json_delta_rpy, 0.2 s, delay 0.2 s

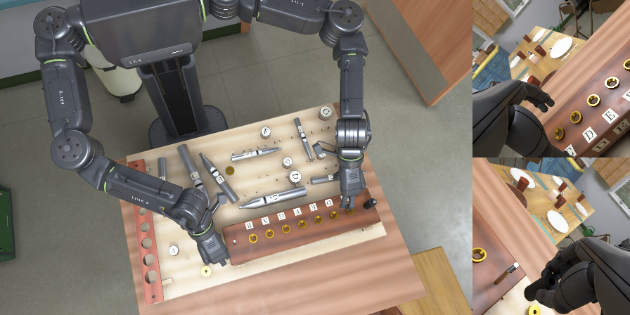R 663 28 170, 0 0 -100, 97 25 0, 14, tips 13 26 104, 20 53 106, 5 52 105, -9 36 47, -18 35 43. L 603 387 180, 3 1 -100, -100 8 -3, 67, tips 12 1 105, 20 -79 105, 6 -79 105, -8 -33 56, -18 -33 50. Base. Camera 753 55 1133, -32 8 -94, 27 96 -1

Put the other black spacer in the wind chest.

{"right": {"position": {"x": -2.9, "y": 8.8, "z": 0.6}, "grip": 0.00}, "left": {"position": {"x": -33.4, "y": -33.0, "z": -2.8}, "rotation": {"roll": 0.0, "pitch": 0.1, "yaw": -7.8}}}
